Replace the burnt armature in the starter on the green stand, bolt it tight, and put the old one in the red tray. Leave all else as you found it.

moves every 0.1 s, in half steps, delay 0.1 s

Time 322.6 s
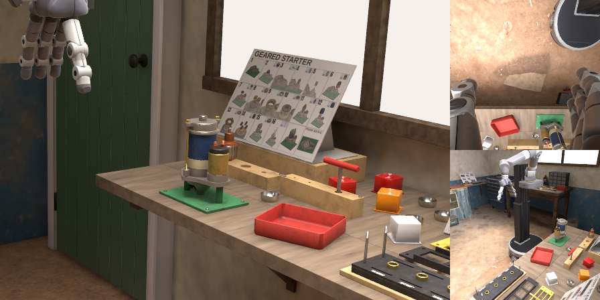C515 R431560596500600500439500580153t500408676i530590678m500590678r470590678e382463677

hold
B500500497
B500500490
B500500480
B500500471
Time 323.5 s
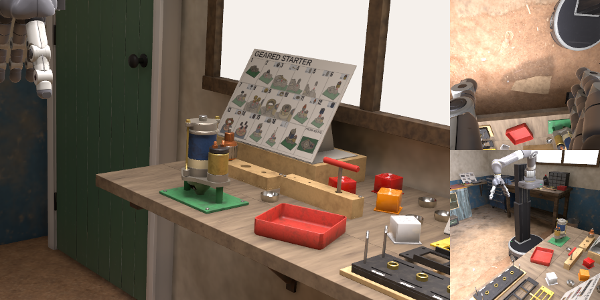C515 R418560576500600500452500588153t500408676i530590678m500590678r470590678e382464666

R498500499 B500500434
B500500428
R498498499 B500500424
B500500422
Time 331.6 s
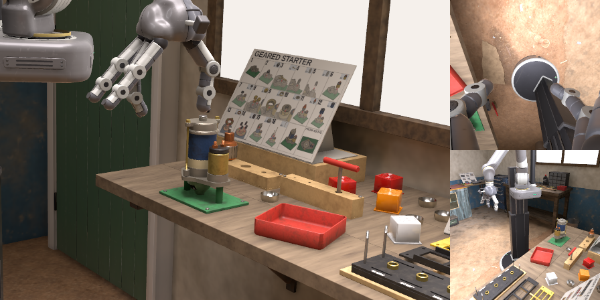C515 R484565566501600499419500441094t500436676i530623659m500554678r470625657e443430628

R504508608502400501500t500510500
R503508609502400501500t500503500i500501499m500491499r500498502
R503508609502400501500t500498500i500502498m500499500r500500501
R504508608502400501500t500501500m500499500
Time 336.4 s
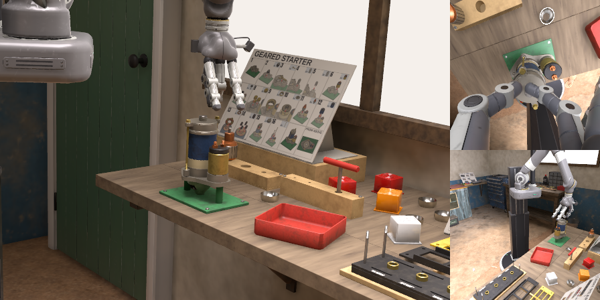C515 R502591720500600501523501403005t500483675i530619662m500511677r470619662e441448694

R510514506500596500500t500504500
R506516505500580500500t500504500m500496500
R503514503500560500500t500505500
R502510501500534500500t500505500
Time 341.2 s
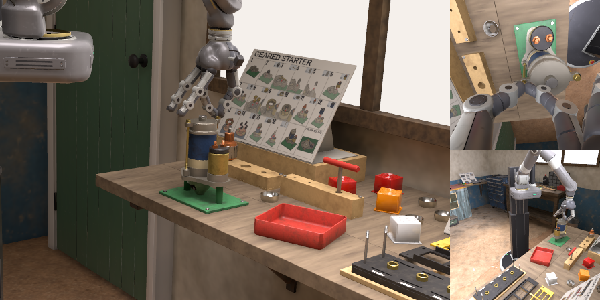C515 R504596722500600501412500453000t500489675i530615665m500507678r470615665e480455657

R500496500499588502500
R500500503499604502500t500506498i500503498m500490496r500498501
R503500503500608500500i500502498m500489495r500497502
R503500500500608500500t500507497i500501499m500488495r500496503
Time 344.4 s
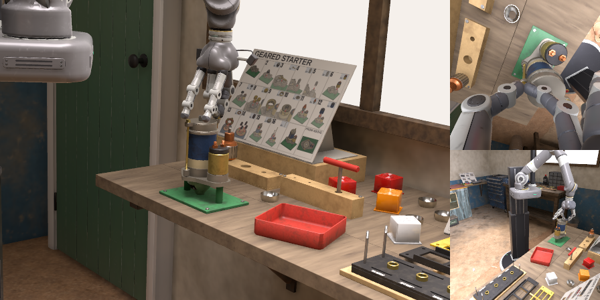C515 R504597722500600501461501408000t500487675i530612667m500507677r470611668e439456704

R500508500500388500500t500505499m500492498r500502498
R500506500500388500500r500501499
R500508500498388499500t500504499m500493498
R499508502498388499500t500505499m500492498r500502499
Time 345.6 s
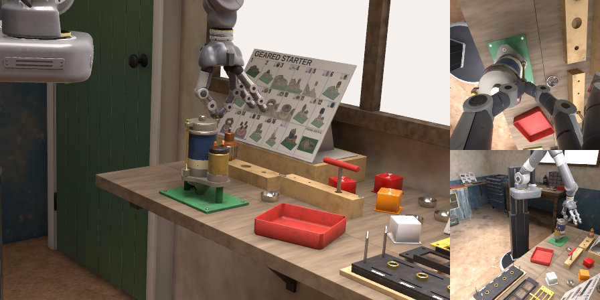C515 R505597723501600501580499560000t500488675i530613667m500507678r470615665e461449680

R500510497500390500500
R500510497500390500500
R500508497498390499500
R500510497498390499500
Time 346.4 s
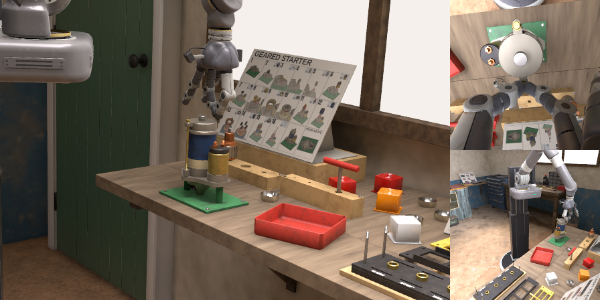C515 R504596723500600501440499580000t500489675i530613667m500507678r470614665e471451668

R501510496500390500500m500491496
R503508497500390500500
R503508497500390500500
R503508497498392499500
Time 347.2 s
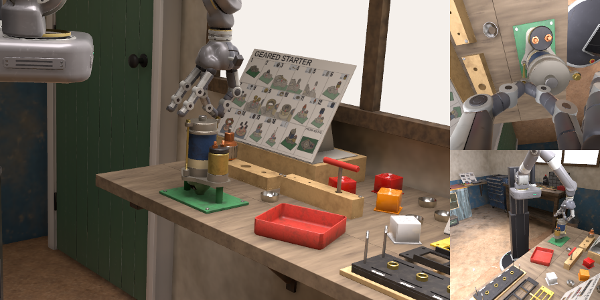C515 R504596722500600501412500452000t500489675i530613667m500507678r470614665e481456657

hold
hold
R502500501
R502492501500506500500
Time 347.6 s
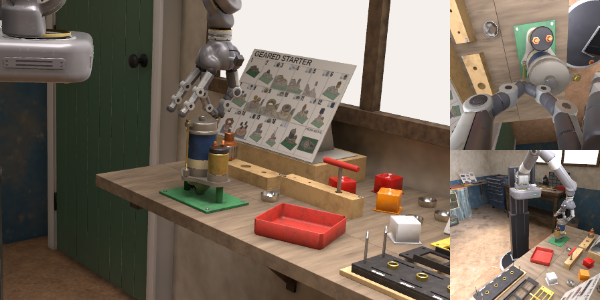C515 R504596722500600501413500451000t500489675i530613667m500507678r470614665e481456657

R502494501500542500500
R502496501500582500500t500505498r500499500
R500498503500602500500t500506498i500505496m500490496r500498501
R500498503500606500500t500507497i500504497m500489495r500497502
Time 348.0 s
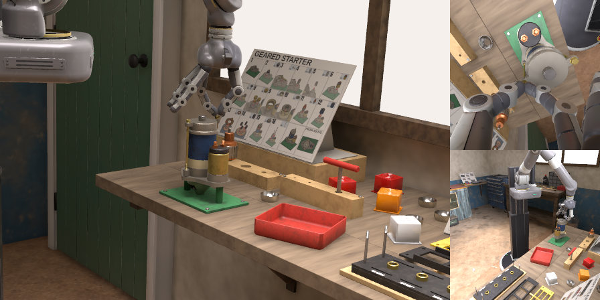C515 R504596722500600500400500502000t500488676i530613666m500507678r470613666e478454660

R502498501500608500500t500508497i500503498m500488494r500497502
R501500498502608501500i500502499m500486494r500496503
R501500498502608501500t500509496i500500499m500485493r500496503
R502500501500608500500t500508497i500496503m500487494r500492505e470488535
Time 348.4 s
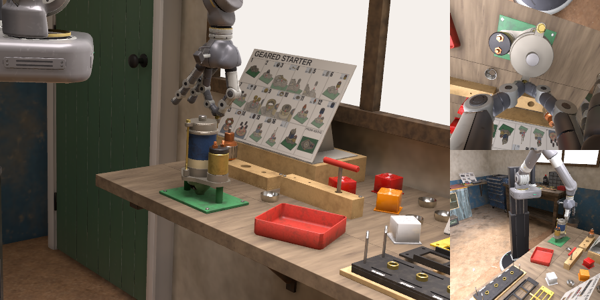C515 R504595722500600501428499569000t500489676i530615665m500507678r470610668e474452664

R502500501500608500500t500502499i500495503m500495498r500492505
R503500500500606500500t500501499i500501499r500496502
R501500498499608502500i500504497m500496498r500501499
R501500498500608503500i500508494m500496498r500505497
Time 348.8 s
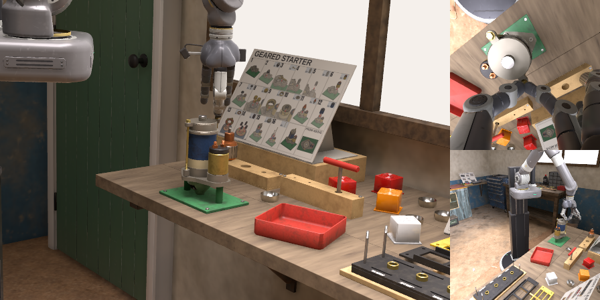C515 R505595722500600500514500599000t500488676i530608670m500507678r470603672e466449673

R500500500500606500500t500502499r500505497
R501500498500606500500r500504497
R500500500500608500500i500506496m500497498r500503498
R500500500500608500500
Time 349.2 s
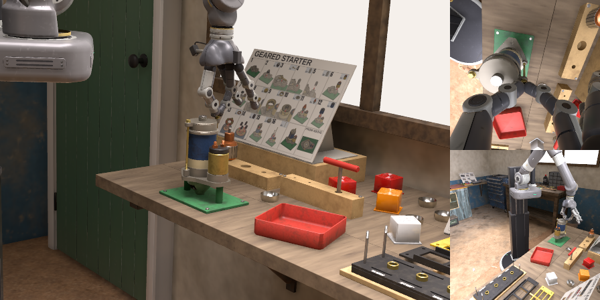C515 R505596722500600500583500556000t500488676i530611668m500507678r470609669e461449679

R500498500500606500500
R500498497502606501500
R500500497502608501500t500501499
R500500497500608500500
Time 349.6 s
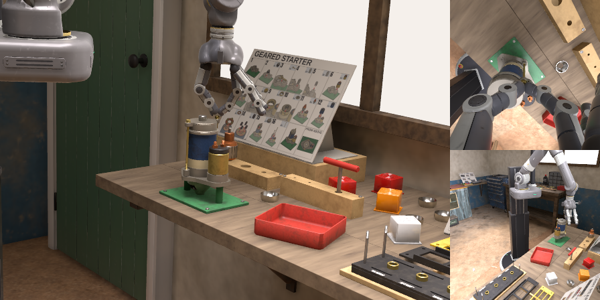C515 R505595722500600501597500476000t500488675i530616664m500508678r470610668e455449685

R498500499500606500500
R498502499500606500500
R500502497499606502500
R498500499499608502500
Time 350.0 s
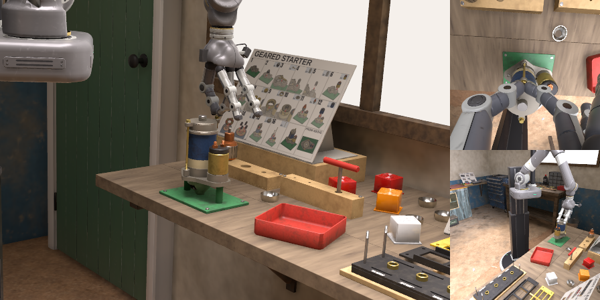C515 R505595722500600501556501417000t500487675i530616664m500508678r470610668e450450691

R497500500500608500500
R497500500500606500500
R498500499500606500500
R500502500500602500500
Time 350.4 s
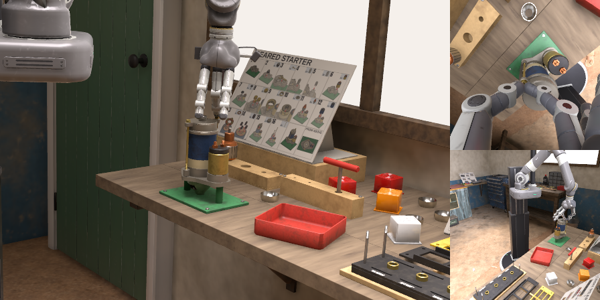C515 R504595722500600501477501403000t500487675i530616664m500508678r470610668e443452698

R498510499500566500500
R500514500500518500500
R501512498498460499500
R501510498498412499500t500504499m500493498r500502499
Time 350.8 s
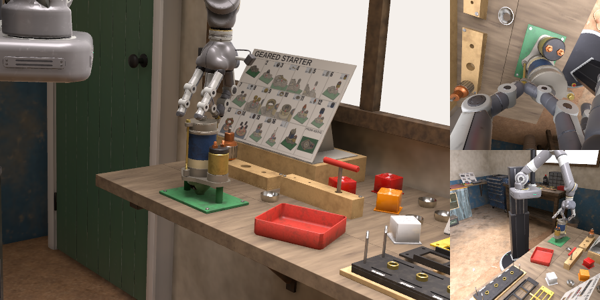C515 R504596722500600501444501417000t500487675i530616664m500507677r470610668e439455703

R503508500500392500500i500501499r500503498
R503508500500388500500t500505499m500492498
R500508500498388499500r500502499
R500508500498390499500i500499500
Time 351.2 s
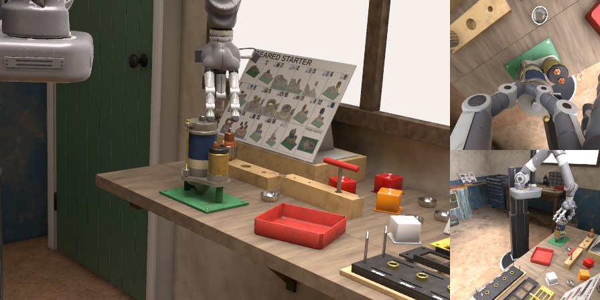C515 R505597722500600501520501402000t500488675i530617664m500506677r470613666e446452697

R500508500500390500500t500504499
R500508500500388500500t500505499i500497502m500492497
R500508500500388500500
R500508500499390502500
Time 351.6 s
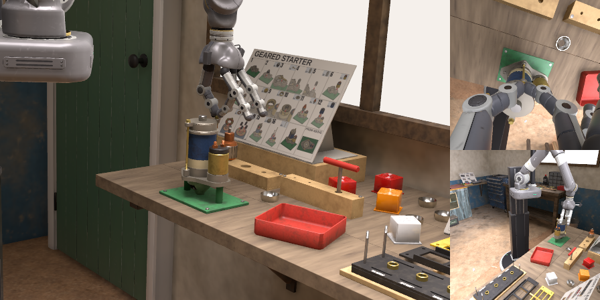C515 R505596722501600501586500450000t500488675i530615665m500506677r470614666e452450689

R500508500497388500500
R498510499498388499500
R498510499500390500500
R500508497500390500500
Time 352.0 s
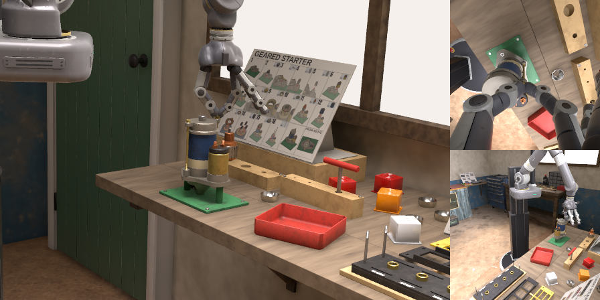C515 R505596723500600501592499540000t500489675i530614666m500507678r470614666e460449681

R500508497500388500500
R500510497500388500500
R500510497498390499500
R500508497498390499500
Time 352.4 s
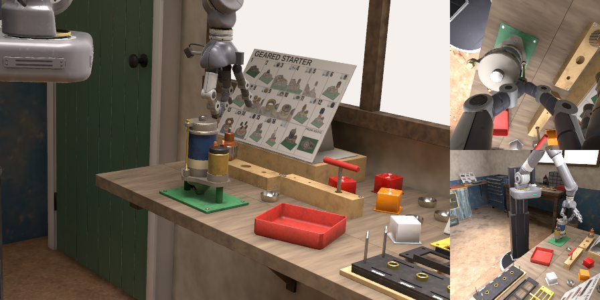C515 R505596723500600501541499591000t500489675i530614666m500507678r470614666e465450676

R500508497500390500500
R501510498500390500500
R501510498500390500500
R501508498498388499500
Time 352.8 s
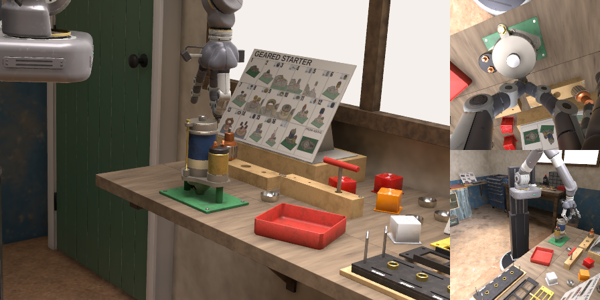C515 R504596723500600501460499592000t500489675i530614666m500507678r470614666e471451669

R503508497498388499500
R501508498500390500500
R501508498500390500500
R501510498500388500500
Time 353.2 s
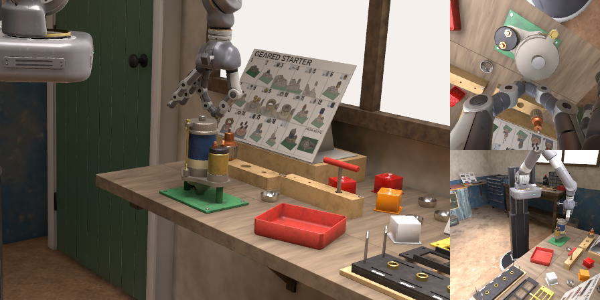C515 R504596722500600500405500531000t500489675i530614666m500507678r470614666e476453663

R501510498500392500500
R501508498501398498500
R501508498501430498500
R503510500500470500500
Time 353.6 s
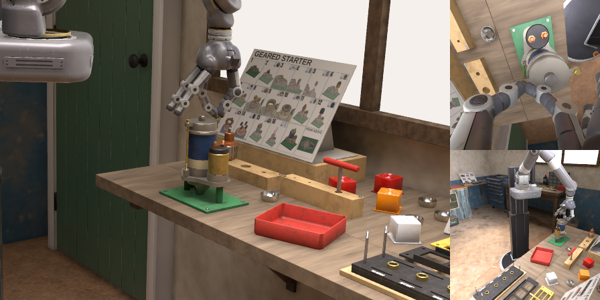C515 R504596722500600501410501457000t500489675i530614666m500507678r470614666e481456657

hold
hold
R500500500
R500492500500506500500
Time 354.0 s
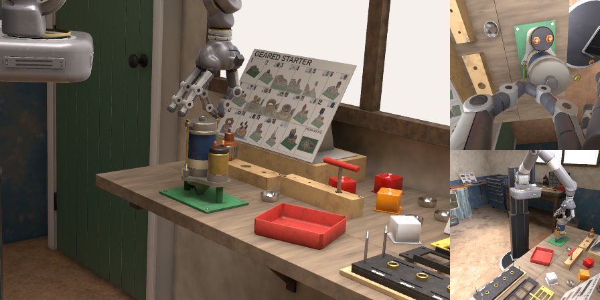C515 R504596722500600501413500451000t500489675i530614666m500507678r470614666e482457656

R502494501500544500500r500500499
R502496501500584500500
R500498503500602500500t500506498m500490496r500499500
R500498503500606500500i500498501m500489495r500499501
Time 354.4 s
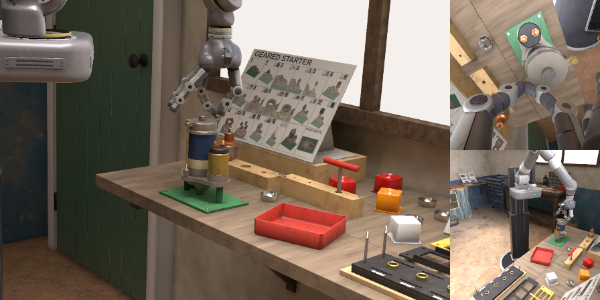C515 R504595722500600500400500503000t500488676i530614666m500507678r470613666e478454659

R502498501502608501500t500507497i500497502m500488495r500497502
R502498501502608501500t500508496i500496503m500487494r500496503
R501500498500608500500t500509496i500496503m500486493r500496503
R502500501500606500500t500507497i500492505m500488495r500493504
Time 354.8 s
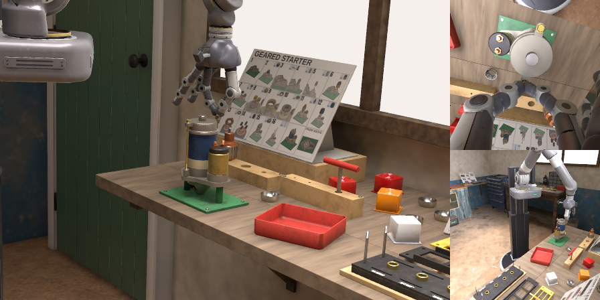C515 R504595722500600501435500576000t500489675i530610668m500507678r470610668e473451665

R502500501499606502500t500501499i500492505m500495498r500492505
R503500500499606502500i500496502m500496498r500496503
R503500500502608501500i500501499m500496498r500501499e470492532
R500500500500608500500t500502499i500504497r500504497
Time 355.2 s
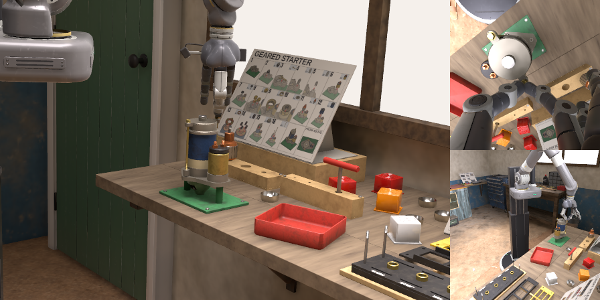C515 R505595723500600500503500600000t500488676i530603672m500507678r470604672e469450670

R500500500500608500500i500505497r500505497
R501500498500606500500i500504498
R503500497500606500500t500502499i500503498m500497499r500503499
R501500498500608500500r500501499
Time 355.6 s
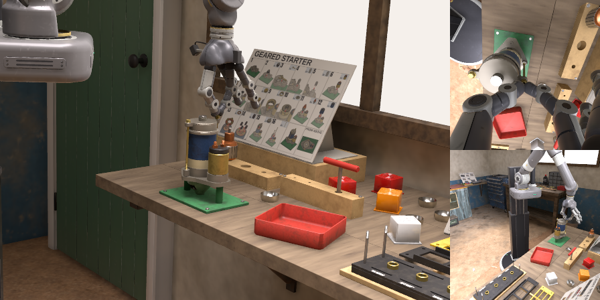C515 R505595722500600500576500565000t500488676i530609669m500507678r470609669e463449677

R498500499502606501500
R498500499502606501500m500497498
R500500497500606500500i500501500
R500500497500608500500
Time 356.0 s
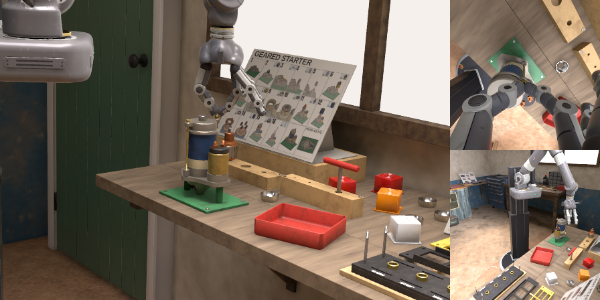C515 R505595722500600501597500477000t500488675i530610668m500508678r470610668e455449685

R498500499500608500500
R498500499500606500500t500501499
R498500499500606500500
R498500499499608502500
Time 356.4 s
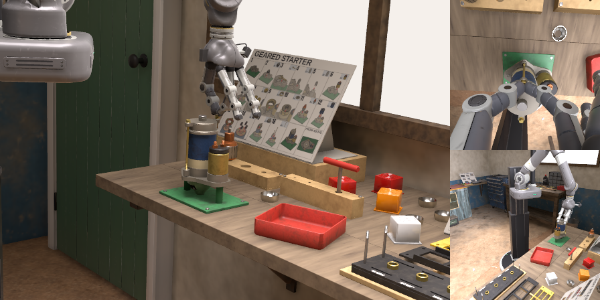C515 R505595722500600501547501412000t500487675i530611668m500508678r470610668e449450692

R498500499499608502500
R499500502500606500500
R497502500500606500500
R498502499500602500500
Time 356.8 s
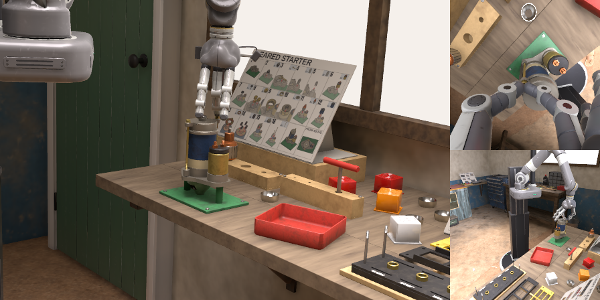C515 R505595722500600501476501403000t500487675i530611668m500508677r470610668e444452698

R500508500500564500500
R500516500500516500500
R501512498498460499500
R501510498498414499500t500504499i500501499m500493499r500502499
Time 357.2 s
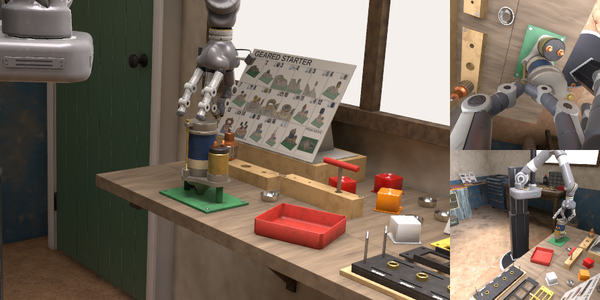C515 R504596722500600500451500413000t500487675i530611668m500507677r470610668e441454702

R503510500500394500500t500505499i500502498r500503498
R500508500500388500500i500503498m500492498
R500508500500388500500r500502499
R499508502500388500500
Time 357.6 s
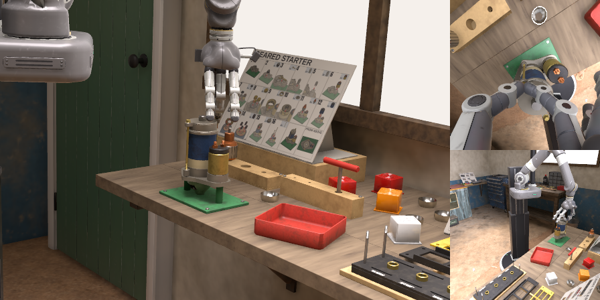C515 R505596722500600501520500402000t500488675i530613666m500507677r470613666e446452696

R499508502500388500500t500504499
R500508500500390500500t500505499m500492498
R499508502500390500500
R499510502500388500500
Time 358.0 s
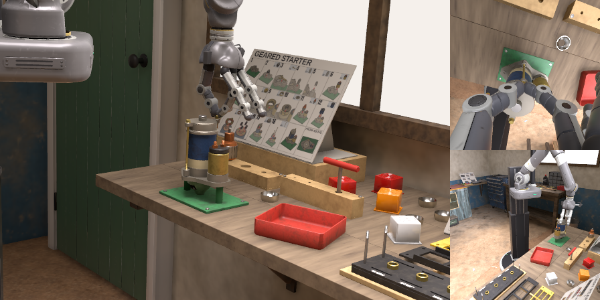C515 R505596722500600501591500459000t500488675i530614666m500507678r470614666e454449687

R500510500498390499500
R500510500498390499500
R498510499500388500500
R498510499499388502500
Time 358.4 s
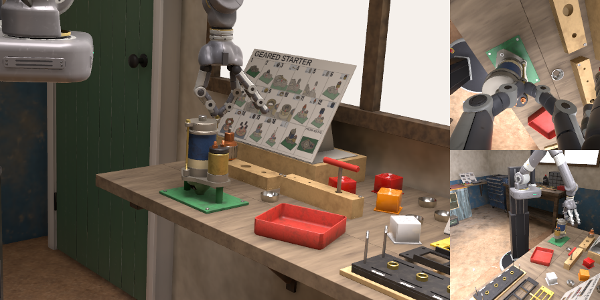C515 R505596723501600501591499541000t500488676i530614666m500507678r470614666e461449680

R500510497500390500500
R498510499500390500500
R498510499498388499500
R500510497498388499500
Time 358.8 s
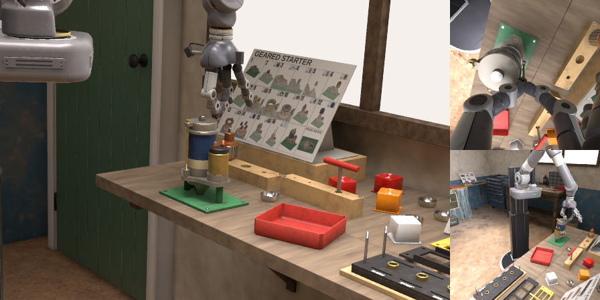C515 R505596723500600501541499591000t500488676i530614666m500507678r470614666e465450675

R500510497500390500500
R500510497500390500500
R500510497498390499500
R500510497498390499500
